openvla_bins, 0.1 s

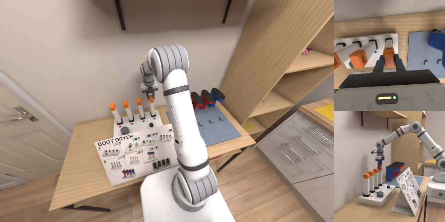R -118 -98 839, 0 67 74, 96 -21 19, 29. Base. Head -17 47. Camera 793, 0 -68 -73

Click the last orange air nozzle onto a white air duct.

128 130 130 128 128 128 36 128 128 128 128 128
